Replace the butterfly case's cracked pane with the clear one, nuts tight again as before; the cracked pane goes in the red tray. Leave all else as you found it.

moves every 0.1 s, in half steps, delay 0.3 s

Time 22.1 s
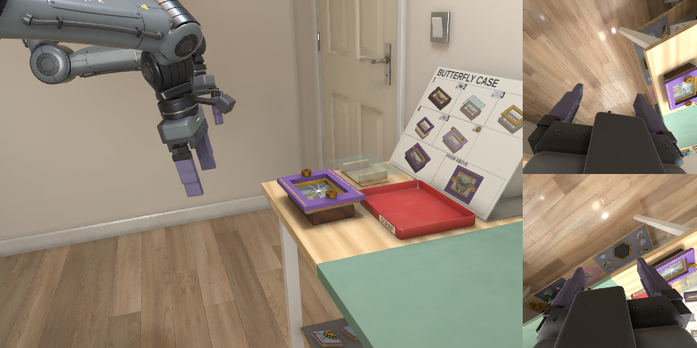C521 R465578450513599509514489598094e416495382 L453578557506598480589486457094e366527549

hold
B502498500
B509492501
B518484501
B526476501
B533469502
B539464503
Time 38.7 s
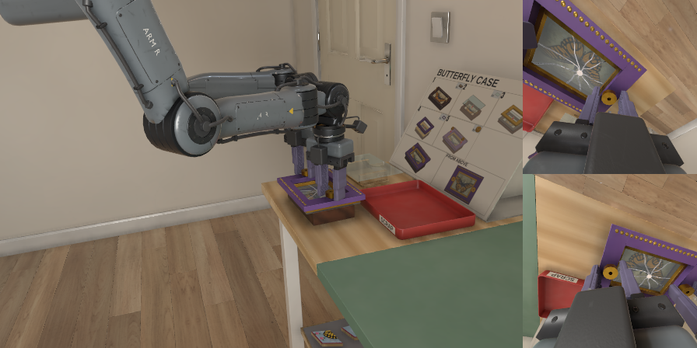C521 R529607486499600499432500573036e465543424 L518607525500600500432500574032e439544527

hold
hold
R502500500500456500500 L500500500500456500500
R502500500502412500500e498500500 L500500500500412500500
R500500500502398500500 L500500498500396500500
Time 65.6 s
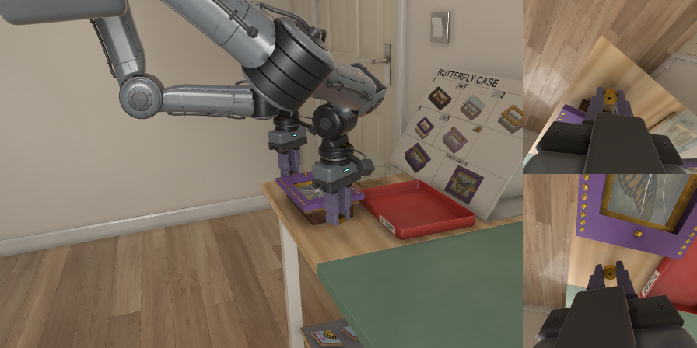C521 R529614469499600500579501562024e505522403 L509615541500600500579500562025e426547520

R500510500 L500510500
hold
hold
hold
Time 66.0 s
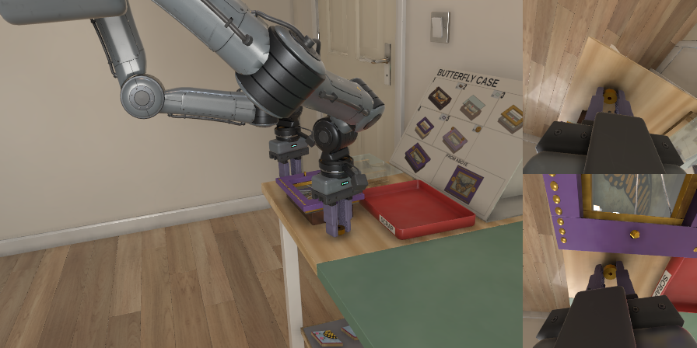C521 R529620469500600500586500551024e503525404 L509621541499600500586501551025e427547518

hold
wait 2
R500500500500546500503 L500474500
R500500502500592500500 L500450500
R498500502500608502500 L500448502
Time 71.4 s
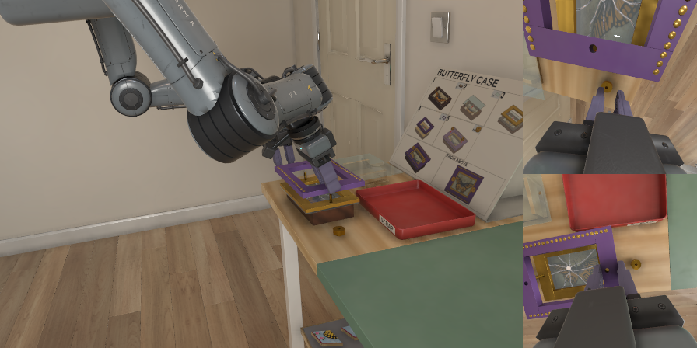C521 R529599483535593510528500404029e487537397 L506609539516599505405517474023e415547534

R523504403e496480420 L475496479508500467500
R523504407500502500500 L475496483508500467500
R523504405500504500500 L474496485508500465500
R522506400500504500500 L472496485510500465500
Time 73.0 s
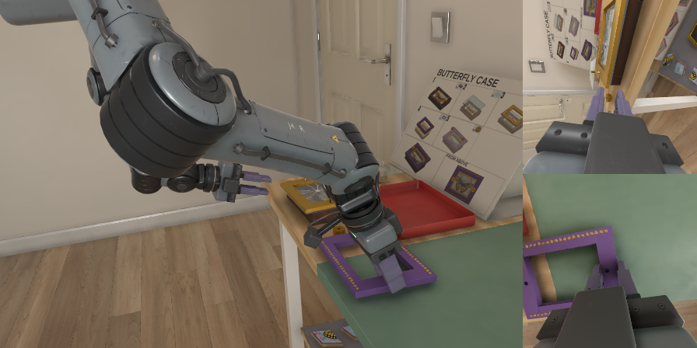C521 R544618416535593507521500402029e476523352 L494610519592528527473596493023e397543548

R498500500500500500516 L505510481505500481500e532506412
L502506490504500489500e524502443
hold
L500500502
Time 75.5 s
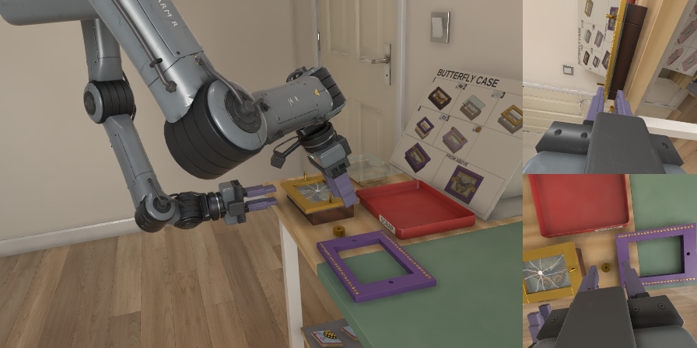C521 R533599467535593510526500404045e483537383 L498613512596500528500600500023e406548517

R493508539
R497506516
L500500498
hold
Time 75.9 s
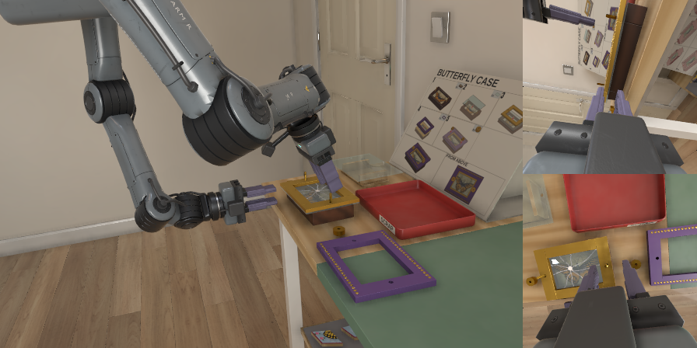C521 R528600485535593510527500404045e485537398 L498613512596500528500600500023e406548517

hold
R500518498
R500534498500498500500
R500540498
R500538500
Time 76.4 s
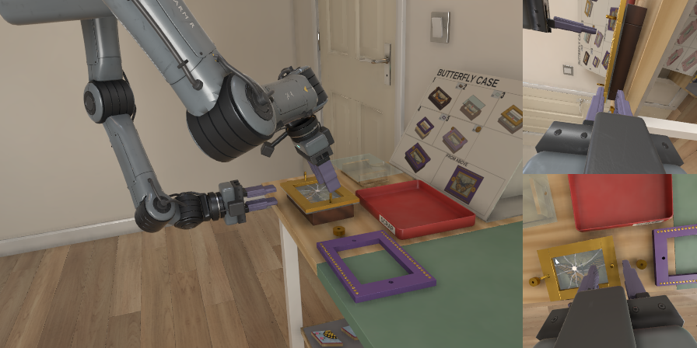C521 R528600487535593510527500404045e486537399 L498613511596500528500600500023e406548517

R500530500
R500518500
R500508500
hold
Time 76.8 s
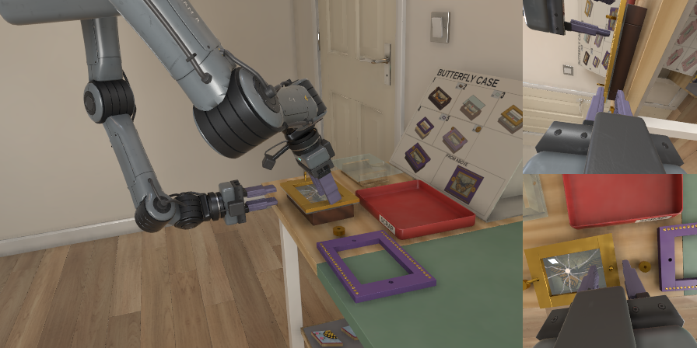C521 R528608487535593510528500404045e488536399 L498613511596500528500600500023e406548517

hold
R500500500500500500460
R500500500500500500460
R500500500500500500460
R500500500500500500462
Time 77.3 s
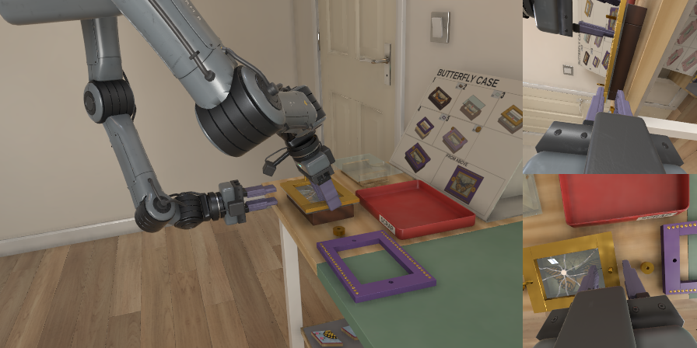C521 R528611487535593510528500404045e489535399 L498613511596500528500600500023e406548517

hold
hold
hold
hold
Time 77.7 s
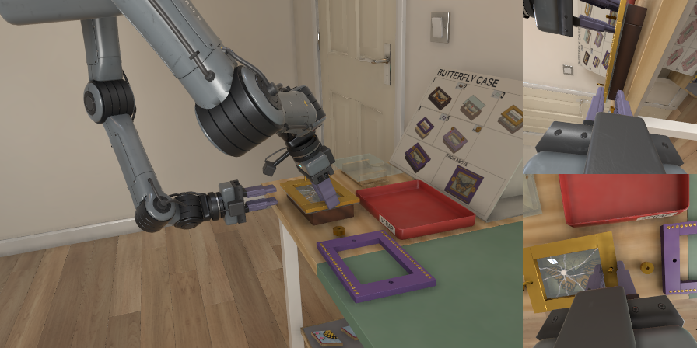C521 R528611487535593510528500404027e489535399 L498613511596500528500600500023e406548517

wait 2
R500476500
R500452500e495504495
R501440494
R503440480
R509458451
R514482423
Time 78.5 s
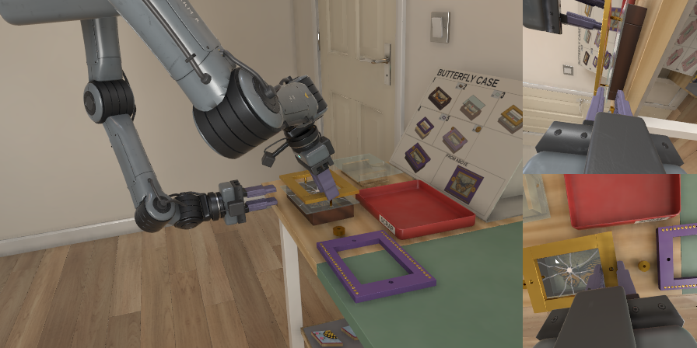C521 R528604487535593510528500404027e488536399 L498613511596500528500600500023e406548517

R519496406
R519502404e492488419
R517504404e496480420
R519504404
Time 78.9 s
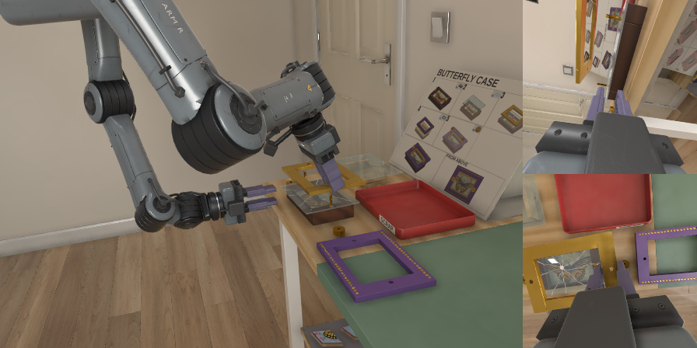C521 R530597475535593510528500404027e482538392 L498613511596500527500600500023e406548517

R519506404
R517508404
R517512404
R519516406e493456426
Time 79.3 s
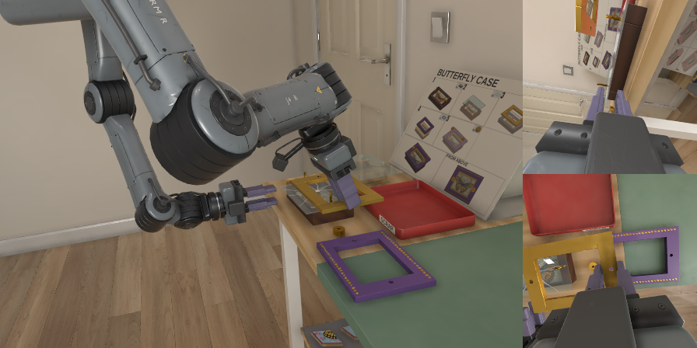C521 R534597453535593510528500404027e480535374 L498613511596500528500600500023e406548517

R518520410e494456432
R515524415e490460443
R512520435
R508514457
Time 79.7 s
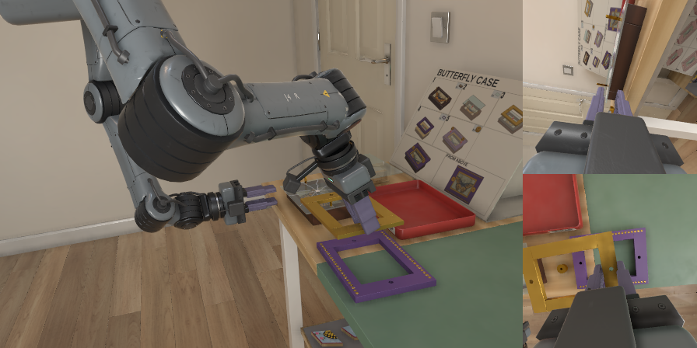C521 R538600432535593510528500404027e477527357 L498613511596500528500600500023e406548517

R503508480
hold
R500500500
hold
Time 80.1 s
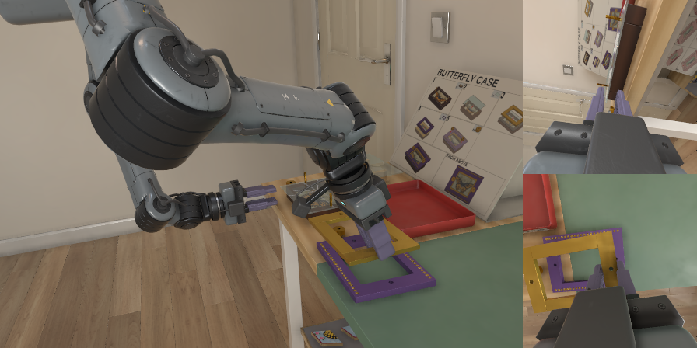C521 R540604419535593510528500404027e475520348 L498613511596500528500600500023e406548517

L502500500
L515498505
L531498510e506502501
R502498500 L533498510
L525500507
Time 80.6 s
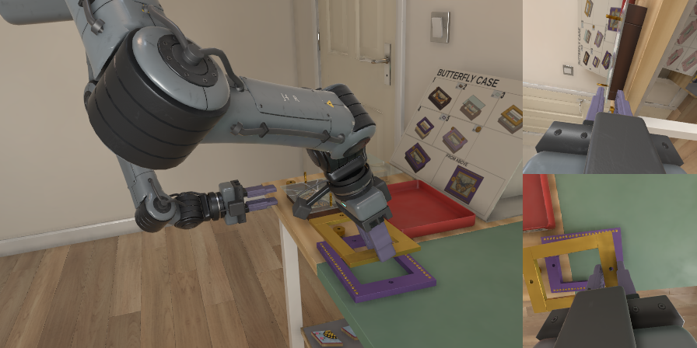C521 R540604419535593510528500404027e475520348 L498613512596500528500600500023e406548517

L521500506
L519500505
L511500504
hold
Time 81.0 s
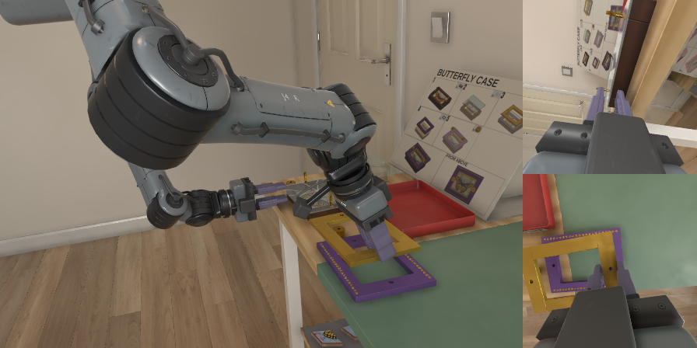C521 R540604419535593510528500404027e475520348 L505613513596500528500600500023e408548517

L500500500
L500500500500500500478
hold
hold
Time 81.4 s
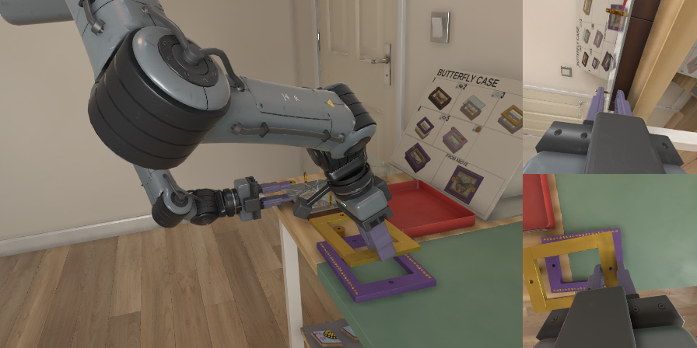C521 R540604419535593510528500404027e475520348 L507613514596500528500600500023e410548518

hold
hold
hold
hold
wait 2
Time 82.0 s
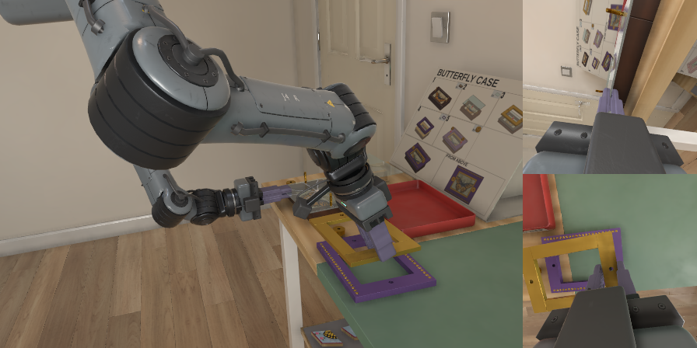C521 R540604419535593510528500404027e475520348 L507613514596500528500600500003e410548518

hold
L500476500
L502450500
L504436501500500500500
L513434496500500502500
L538446491497500508500
